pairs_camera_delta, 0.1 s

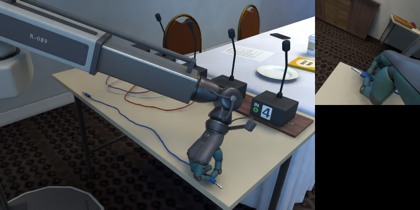R 142 209 729, 16 95 28, -82 28 -49, 0, tips 18 36 104, 20 56 102, 7 34 83, -9 31 75, -17 31 66. Base. Camera 549, -1 -87 -49

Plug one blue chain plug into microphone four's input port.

position x=+7 y=-38 z=-4 rotation rx=+0.0 ry=-4.4 rz=-2.5 thumb thumb_x=+2 thumb_y=+19 thumb_z=-12 index index_x=+3 index_y=-16 index_z=-11 middle middle_x=+0 middle_y=-2 middle_z=-4 ring ring_x=+0 ring_y=-1 ring_z=-3 little little_x=+2 little_y=+0 little_z=-3
